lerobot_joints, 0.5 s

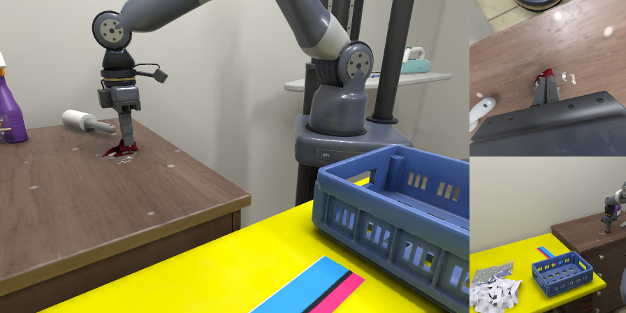R joints 62 51 67 0 62 -14, 319 -483 832, 0 0 -100, 74 68 0, 2. Torso joints 428. Camera 889 -132 1027, -92 -17 -35, -18 98 0
{"j1.pos": 61.9, "j2.pos": 50.7, "j3.pos": 66.8, "j4.pos": 0.1, "j5.pos": 62.4, "j6.pos": -14.4, "grip.pos": 2, "t1.pos": 428.0}

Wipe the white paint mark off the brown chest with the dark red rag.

{"j1.pos": 61.9, "j2.pos": 51.6, "j3.pos": 67.3, "j4.pos": 0.1, "j5.pos": 60.9, "j6.pos": -14.4, "grip.pos": 0, "t1.pos": 428.0}
